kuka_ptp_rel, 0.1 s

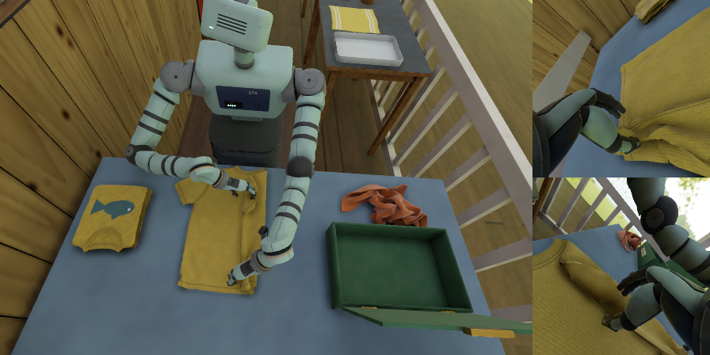R joints 56 37 -45 116 91 -73 8, 420 25 843, 2 20 -98, 8 98 20, 45, tips 13 11 104, 18 68 105, 4 68 105. L joints 79 11 -4 40 71 -90 -18, 699 48 840, 0 0 -100, -50 87 0, 45, tips 12 -11 104, 18 -68 105, 4 -68 105. Torso joints 169. Base. Camera 875 85 1697, -53 2 -85, -5 100 5

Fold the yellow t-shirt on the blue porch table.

R: PTP_REL {A1 0.75, A2 1.92, A3 0.31, A4 0.91, A5 1.40, A6 -0.90, A7 1.34}
R: GRIP(47.7)
L: PTP_REL {A1 -0.58, A2 0.07, A3 -0.10, A4 2.09, A5 0.07, A6 -1.26, A7 1.95}
L: GRIP(48.2)
